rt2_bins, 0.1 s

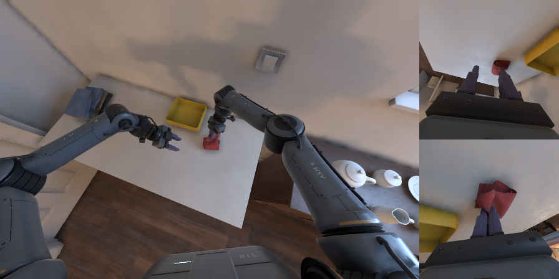R 528 -45 70, -27 29 -92, -89 -44 13, 7. L 459 138 165, -9 -49 -87, 98 -18 0, 45. Base. Head -5 69. Camera 216 -5 825, 36 -3 -93, -9 -100 0

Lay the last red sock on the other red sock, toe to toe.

0 129 129 127 128 127 125 235 128 128 128 128 128 128 133 128 128 128 128 128
